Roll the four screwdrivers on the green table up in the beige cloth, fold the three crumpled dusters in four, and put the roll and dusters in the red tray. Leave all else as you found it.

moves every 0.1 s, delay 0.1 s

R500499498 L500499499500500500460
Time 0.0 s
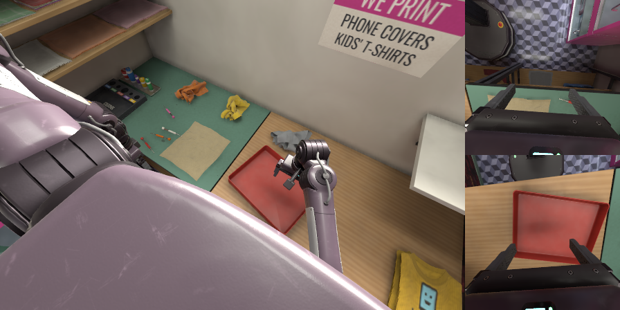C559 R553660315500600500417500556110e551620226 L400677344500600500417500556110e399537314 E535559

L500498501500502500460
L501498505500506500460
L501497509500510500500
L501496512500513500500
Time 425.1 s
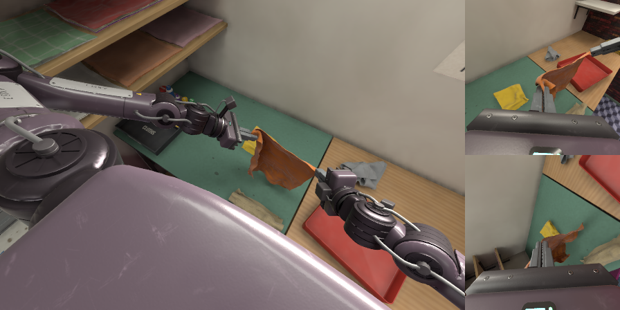C559 R563624310499562579501579438001e620574199 L519624341581556515518499402002e397550313 E535559

L499500498501502501500
R500501498 L499501498501505504500
R499502497499499500500 L499501499501507506500
R499503497 L498501498501508507500
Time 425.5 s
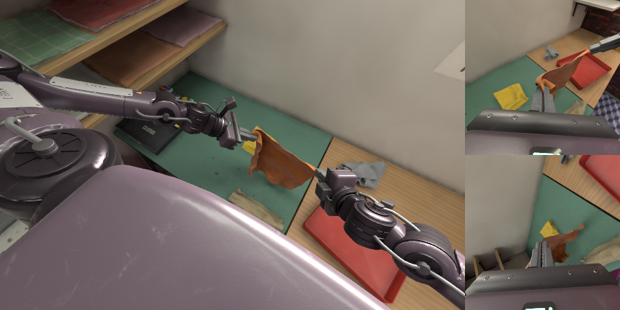C559 R563625310499562579501579438001e620574199 L519625341580558513515501401002e397550314 E535559

R500502497499499500500 L498502498501508508500
R500502496499498500500 L498502498502509508500
R500502497499498500500 L498502498502509508500
R499503497499499500500 L498501497501509508500
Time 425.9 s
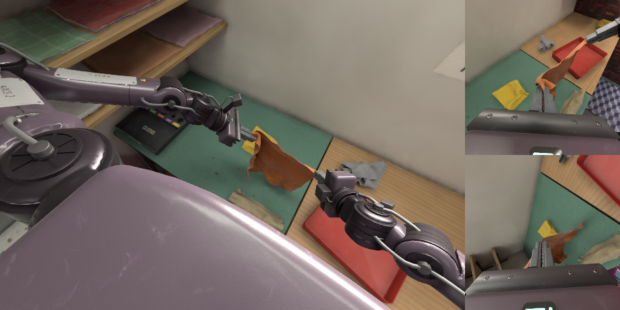C559 R563626309497563577502577437001e620573198 L518626341574567504502504400002e400550316 E535559

R499502497499499500500 L498502497501509508500
R499502497498499500500 L498502499502509508500
R500502497 L498502498502509507500
R499503497499499500500 L498501498501509507500e513496514
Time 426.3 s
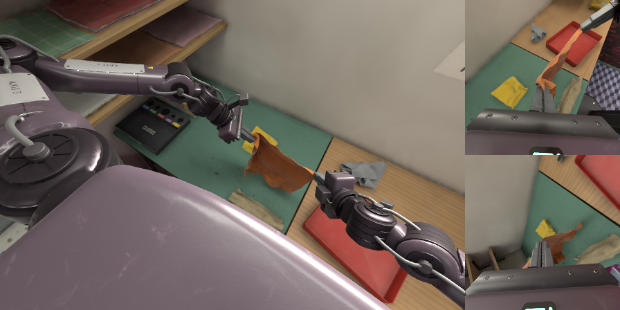C559 R563627309496565576503576435001e620573199 L517627340565576495487505401002e404550321 E535559

R499503496499498499500 L498501497501509508500
R499502497499499500500 L498502498502508508500
R500502497499499500500 L498502498502509508500
R499502497499499500500 L498502498501509508500
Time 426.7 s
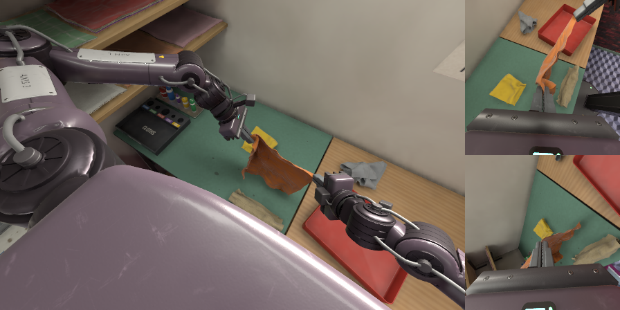C559 R563629308495567574504575433001e620573198 L516628340555583489474505404002e409549326 E535559

R499503497499499500500 L498502498501509508500
R499503497498499500500 L498502498502509508500
R500502497498499500500 L498502497502509508500
R500501497499499500500 L498501498501508508500
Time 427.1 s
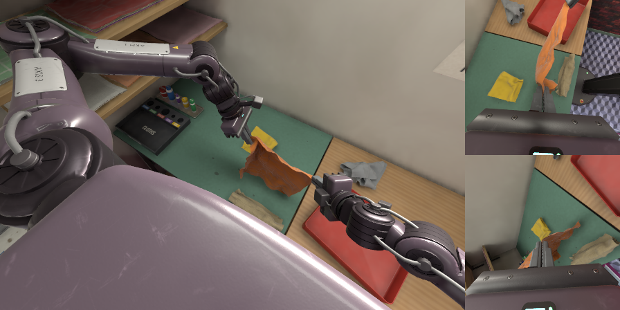C559 R562631307494568573505573432001e620573199 L515630340543589484460502408002e416548331 E535559

R500502497 L498501498501506506500
R499501498500499500500 L499501498501504503500
hold
L499499499
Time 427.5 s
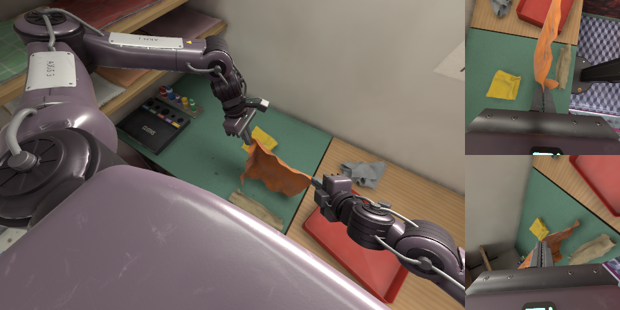C559 R562631306493569572506572431001e620573199 L514630339533593481451500413002e421547334 E535559

hold
hold
hold
hold
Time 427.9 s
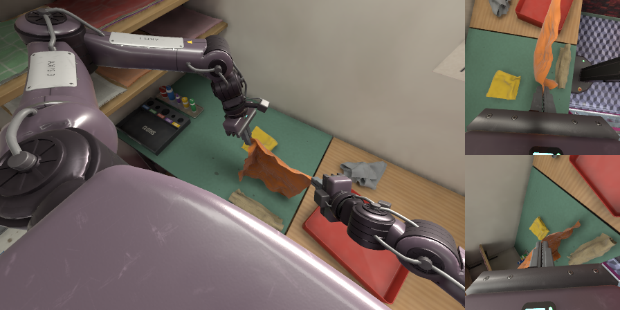C559 R562631306492569572507572431001e620573199 L514630339533593481451500413002e422547334 E535559

hold
hold
hold
hold
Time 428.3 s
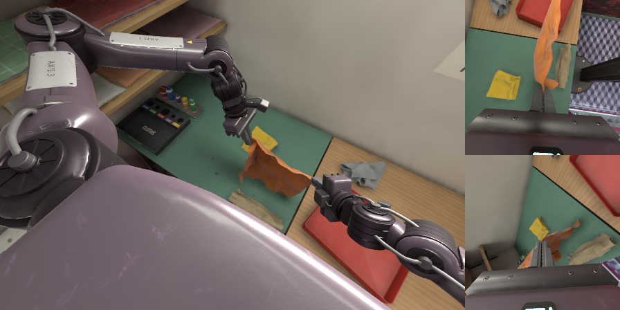C559 R562631306492569572507572431001e620573199 L514630339533593481451500413002e422547334 E535559

hold
hold
hold
hold
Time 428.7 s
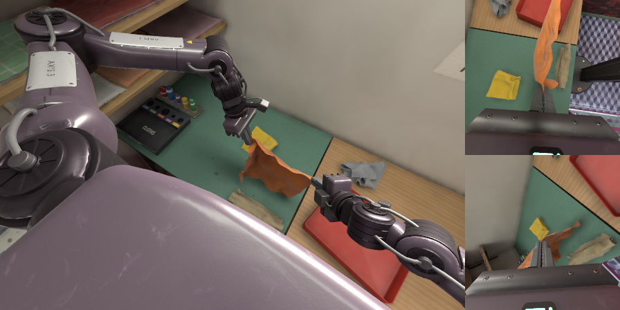C559 R562631306492569572507572431001e620573199 L514630339533593481451500413002e422547334 E535559

hold
hold
hold
R498500496 L497500496
R495500492499499499500 L494500493
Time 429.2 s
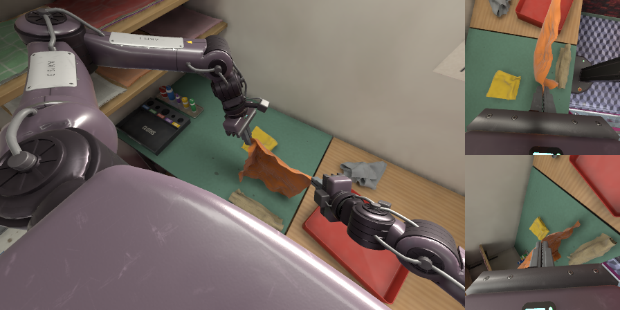C559 R562631306492569572507572431001e620573199 L514630339533593481451500413002e422547334 E535559

R492501489498499499500 L490501491
R490502488498499500500 L488503489499500499500
R490505487497499500500 L488505488
R491507488497499500500 L489507490499501499500
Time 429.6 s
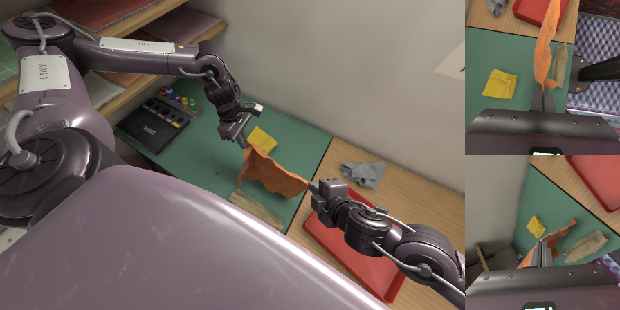C559 R559632302492571570508570429001e620573198 L510632335534592481451500413002e417548332 E535559

R494510492497498500500 L492510494
R498512496496498499500 L496513497
R501514500496499499500 L500515500
R503514502496500500500 L503515502501500501500
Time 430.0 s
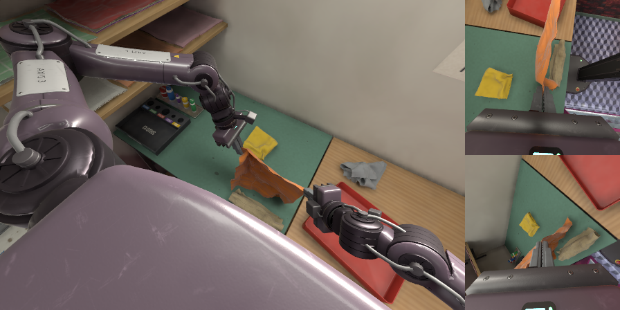C559 R557637300491575565510566425001e620575200 L507637334534592480450499413002e415549330 E535559

R504514502496500500500 L504514503501499501500e510500506
R505513504497500499500e500502512 L504514504501499501500
R506512505497501499500 L505512506501498501500
R508511506497501500500 L506511507
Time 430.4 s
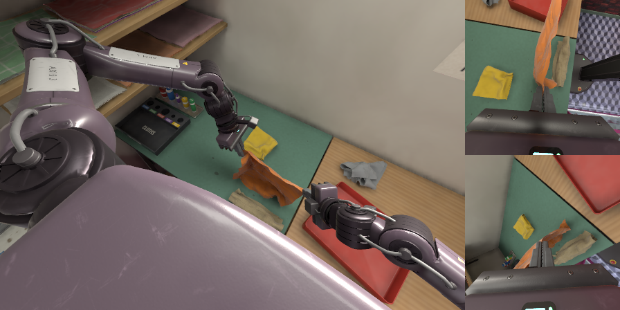C559 R559643302492579561511561422001e619576203 L509643336533593481452499413002e419550333 E535559

R509509508498501500500 L508509508500497500500
R510508509498501500500 L510508508500497500500
R510508508498501499500 L510507508501497500500
R510507508498501499500 L510507508501497500500
